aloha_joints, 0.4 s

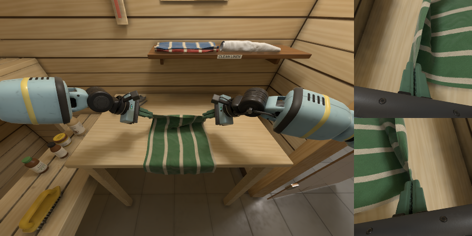R joints 117 47 -90 102 -103 43 -40, 628 -133 904, 50 51 -70, 82 -1 58, 2. L joints -40 138 58 98 109 -22 124, 627 125 912, 43 -60 -68, -84 0 -54, 2. Torso joints 353. Base. Head 0 42. Camera 216 0 1260, 74 0 -67, 0 -100 0
[-0.704, 2.414, 1.014, 1.714, 1.908, -0.391, 2.156, 0.02, 2.037, 0.814, -1.574, 1.772, -1.806, 0.744, -0.695, 0.02, 0.353, 0.000, 0.000, 0.000, -0.002, 0.732]

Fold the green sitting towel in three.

[-0.707, 2.336, 0.963, 1.922, 1.224, -0.289, 2.735, 0.00, 1.962, 0.898, -1.583, 1.961, -2.130, 0.686, -0.483, 0.01, 0.355, 0.000, 0.000, 0.000, -0.004, 0.732]
